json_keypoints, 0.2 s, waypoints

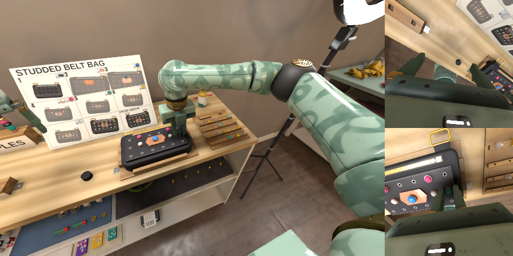R 535 -118 912, 0 0 -100, -1 -100 0, 21. L 563 309 1020, 0 0 -100, 35 -94 0, 110. Base. Camera 184 -30 1280, 67 -27 -70, -37 -93 0
{"right": {"points": [535.8, -118.0, 1032.3, 535.4, -97.0, 912.4, 535.1, -138.4, 912.3]}, "left": {"points": [563.1, 308.8, 1140.4, 585.7, 247.9, 1020.4, 539.7, 369.5, 1020.4]}, "base": [0.0, 0.0, 0.000]}

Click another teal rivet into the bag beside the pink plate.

{"right": {"points": [531.8, -130.0, 1056.7, 531.6, -106.0, 936.9, 531.4, -151.5, 936.5]}, "left": {"points": [562.9, 308.8, 1140.5, 585.4, 248.2, 1020.3, 539.5, 369.8, 1020.7]}, "base": [-0.2, 0.4, 0.000]}
